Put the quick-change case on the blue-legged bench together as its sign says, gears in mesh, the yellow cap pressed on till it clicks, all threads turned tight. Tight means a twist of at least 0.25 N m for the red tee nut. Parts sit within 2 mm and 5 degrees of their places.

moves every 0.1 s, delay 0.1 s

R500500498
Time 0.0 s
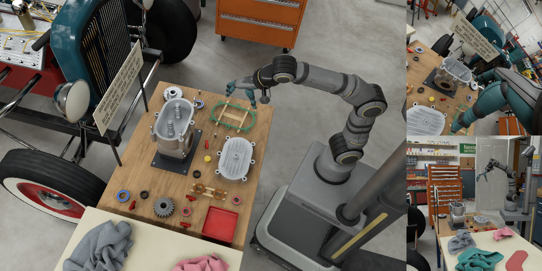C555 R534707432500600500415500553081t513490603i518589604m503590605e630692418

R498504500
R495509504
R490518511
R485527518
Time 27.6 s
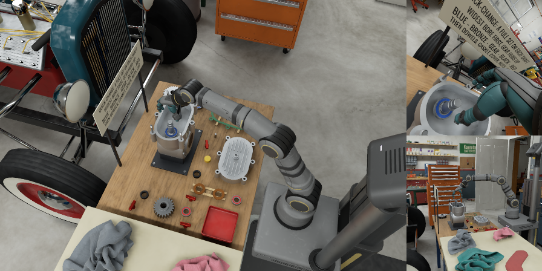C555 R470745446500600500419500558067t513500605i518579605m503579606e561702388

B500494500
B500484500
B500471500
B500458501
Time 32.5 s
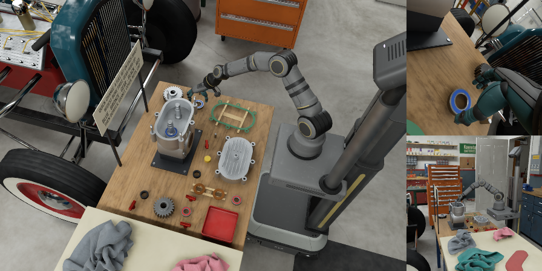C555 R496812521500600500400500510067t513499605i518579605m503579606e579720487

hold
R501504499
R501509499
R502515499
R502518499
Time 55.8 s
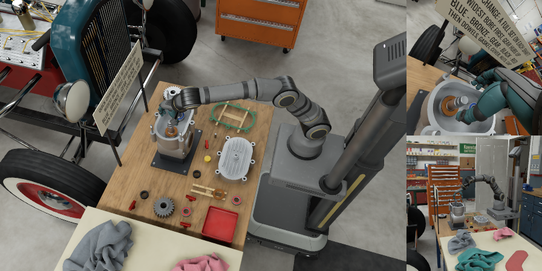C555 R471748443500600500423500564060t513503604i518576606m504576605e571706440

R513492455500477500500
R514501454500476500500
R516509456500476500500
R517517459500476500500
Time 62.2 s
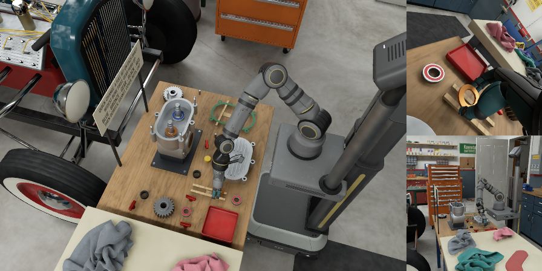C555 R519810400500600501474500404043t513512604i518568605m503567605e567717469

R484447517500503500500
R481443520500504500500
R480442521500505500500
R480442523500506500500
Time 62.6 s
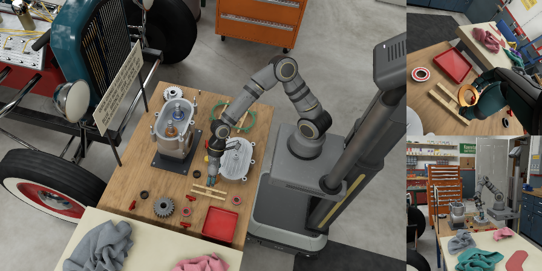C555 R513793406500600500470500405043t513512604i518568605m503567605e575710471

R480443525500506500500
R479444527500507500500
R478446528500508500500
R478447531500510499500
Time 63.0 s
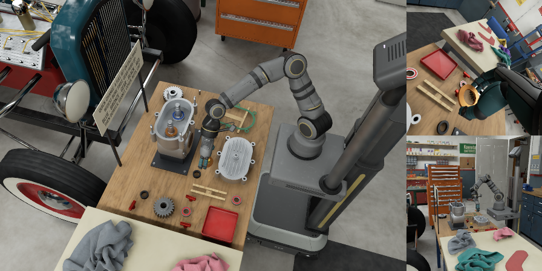C555 R506773415500600500463500407043t513512604i518568605m503567605e581706471

R478449533501510499500
R478451536501511500500
R478454539501512500500
R477459544500513500500
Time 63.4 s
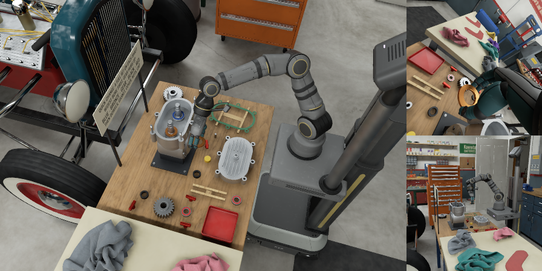C555 R497754428500600501451501413043t513512604i518568605m503567605e584704469

R477465548500514500500
R476475552501515500500
R475485556501516500500
R475498557501517500500
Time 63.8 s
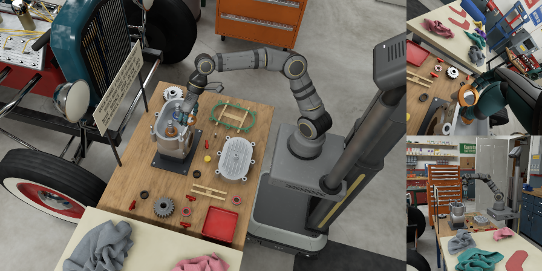C555 R489744443501600501438501421043t513512604i518568605m503567605e582705470

R474509556501518500500
R476517549501517500500
R479520541501516500500
R485520528501512500500
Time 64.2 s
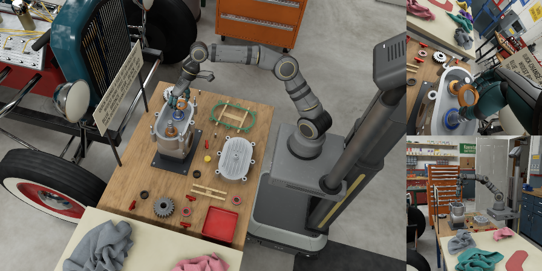C555 R479748463502600501423502437043t513512604i518568605m503567605e575712474

R490518517501509500500
R496512508
R499506502500503501500t500514498
R501502499500501501500
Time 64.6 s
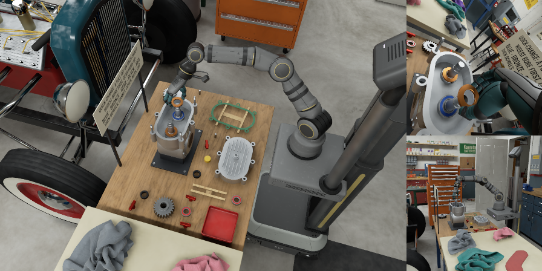C555 R476752468502600501418503443043t513512604i518568605m503567605e574713475

hold
hold
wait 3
R503500498
hold
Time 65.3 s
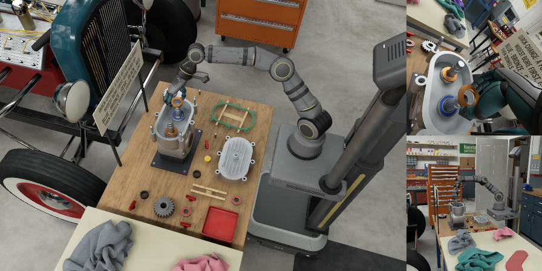C555 R476753468501600501417502444043t512512604i518568605m503567605e574713475

hold
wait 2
R501504499
R502509499
R502514499
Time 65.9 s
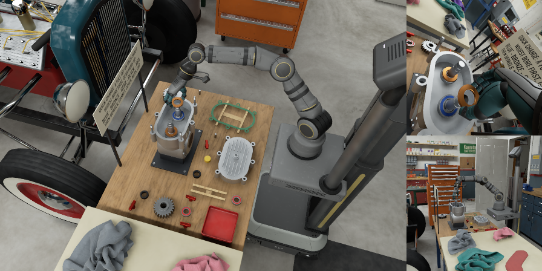C555 R476753468501600501418502443043t512512604i518568605m503567605e574713475

R502517499
R501522498
R501528499
R501533499
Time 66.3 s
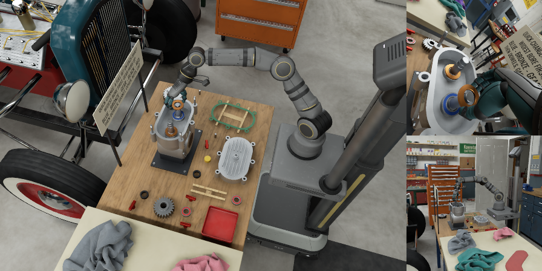C555 R477758468501600501418502443043t512512604i518568605m503567605e575713476

R502534499
R502529498
R502522498
R501513498
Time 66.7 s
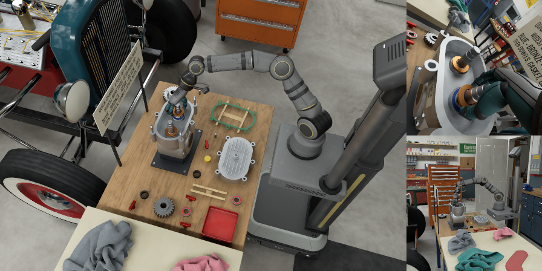C555 R477770468501600501418502444043t512512604i518568605m503567605e575715478

R501506499500500500500
hold
hold
Rt501511499i500493500m501496500
Rt500504500i500498500m500499500
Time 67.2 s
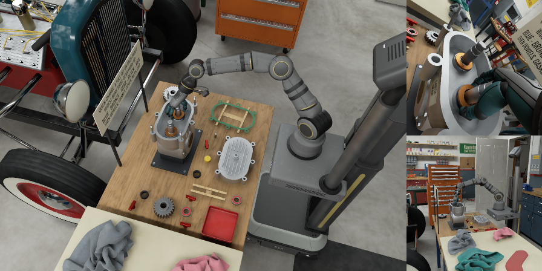C555 R476772468501600501418502443043t512512604i518568605m503567605e574715478

Rt500499500i500501500m500501500
Rt500499500i500501500
Rt500498500i500502500m500502500
Rt500498500i500502500m500502500
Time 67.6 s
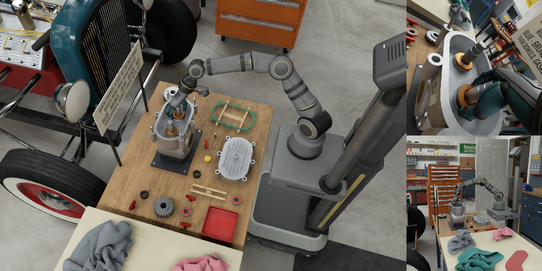C555 R477772468502600501418502443046t512510604i518569605m503568605e575715478

Rt500497500i500503500m500503500
Rt500497500i500502500m500503500
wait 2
R501499498
R501494498t501500500
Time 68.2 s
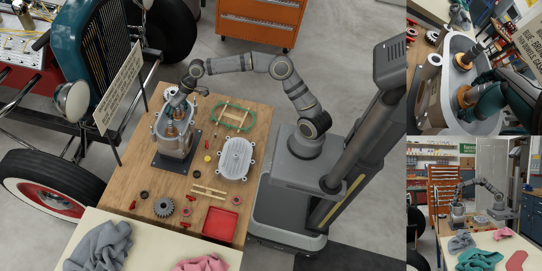C555 R477772468502600501418502443053t512507604i518572605m503572605e575715478

R501487498
R501477499
R501467499
R502461498
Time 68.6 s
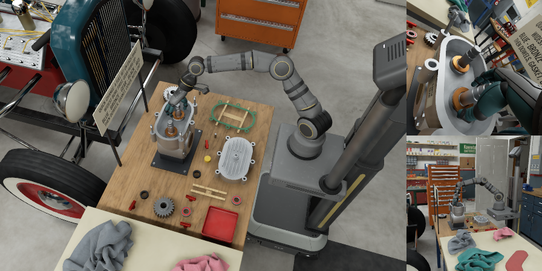C555 R476767468502600501418502443053t513507604i518572605m503572605e575715478

R502460498
R502467498
R501475498
R501486498
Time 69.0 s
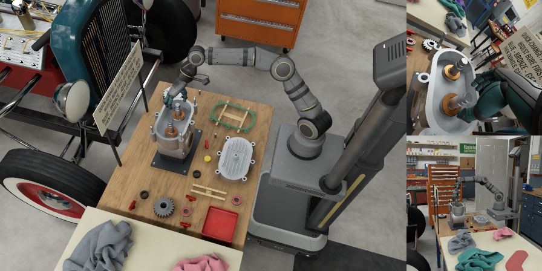C555 R477755468501600501418502443053t513507604i518572605m503572605e575713475

hold
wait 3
Rt500498500i500503500m500501500
Rt500493501i501508501m501505501
Rt500487500i502512500m501512500
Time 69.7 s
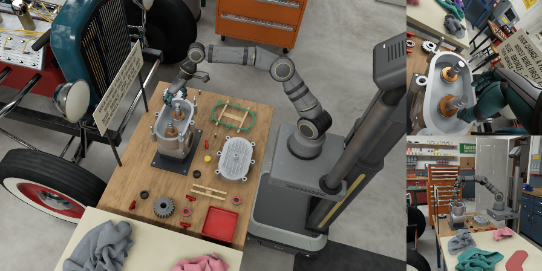C555 R476752468502600501418502443054t513506605i518573605m503573605e574713474

Rt500485499i502513499m502515500
Rt500489498i501510498m502513499
hold
hold
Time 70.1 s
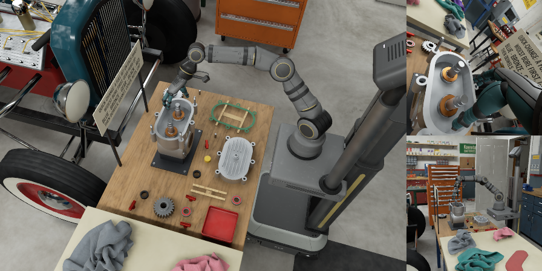C555 R476752468502600501418502443081t513491604i520588605m505588606e574713474

Rm500501500
R501500499t500502501i500498501m500498500
R499502503500502500500t500504501i500496501
R496505509500505501500t500502501i500498501
R490509519500510502500
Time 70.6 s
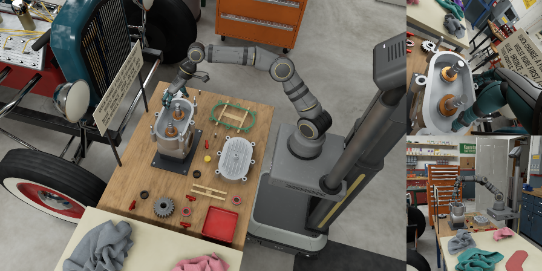C555 R476752469502600501417502444081t513492604i520587605m506588605e574713474

R486513528500515502500t500499500
R484518537501519503500
R485522542501522503500
R487525545501524504500
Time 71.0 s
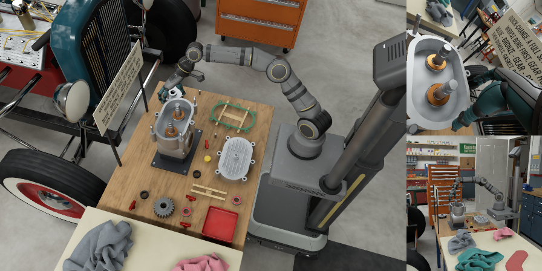C555 R471757479499600501409500459081t513491604i520587605m506588605e572715476

R490526545501524504500
R494528544501524504500
R497529543501524504500
R499529542501524504500e498510509
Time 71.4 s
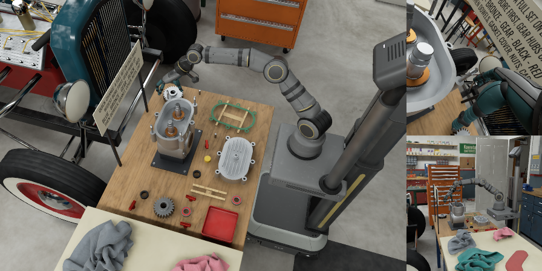C555 R467766494496600502401496486081t513491604i520587605m506588605e571718478

R501530540501524504500e496511508
R502531539501524504500
R503532537501524503500
R503532535501524504500
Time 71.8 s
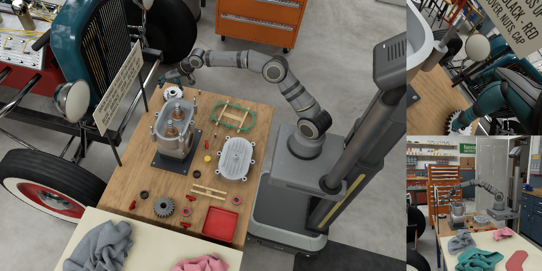C555 R466776509493600504401492514081t513491604i520587605m506588605e571720480

R503533533501524503500
R503534531501524504500
R502536529501524503500
R502537527501524504500
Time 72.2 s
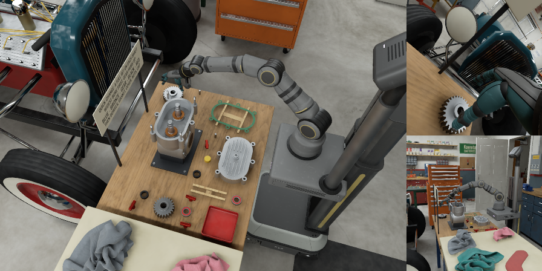C555 R467788521490599507410489541081t513491604i520587605m506588605e567722478

R501538524501524503500
R501537518501522503500
R500534512501520503500
R501527506501516503500
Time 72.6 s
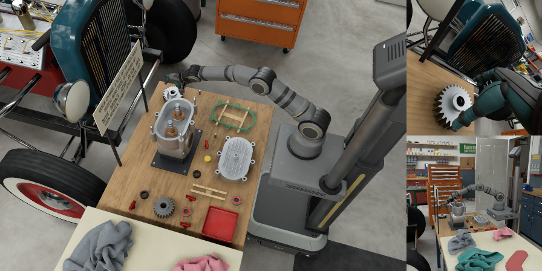C555 R466800529489599510424486564081t513491604i520587605m506588605e560730474

R501519502501511502500
R501511500501506501500
hold
R502502499501501500500
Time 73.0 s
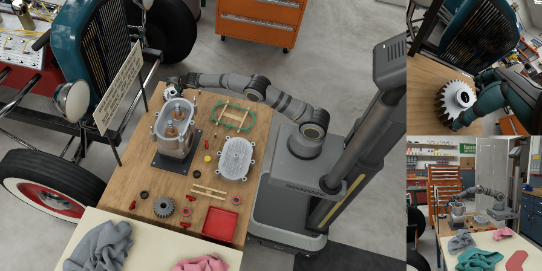C555 R466807531489599512433484573081t513491604i520587605m506588605e555735470

hold
hold
hold
R502504498
R502510498
